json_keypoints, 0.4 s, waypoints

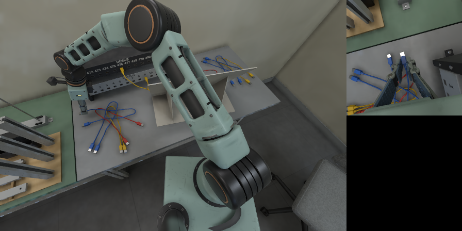R 333 580 821, -14 32 -94, 91 41 0, 13. Base. Camera -14 137 1405, 49 1 -87, 3 -100 0
{"arm": {"points": [349.7, 542.0, 933.7, 318.2, 573.2, 820.9, 348.2, 586.5, 821.0]}, "base": [0.0, 0.0, 0.000]}

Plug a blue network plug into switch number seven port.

{"arm": {"points": [373.3, 531.6, 970.6, 350.9, 568.9, 858.3, 370.0, 575.1, 858.3]}}
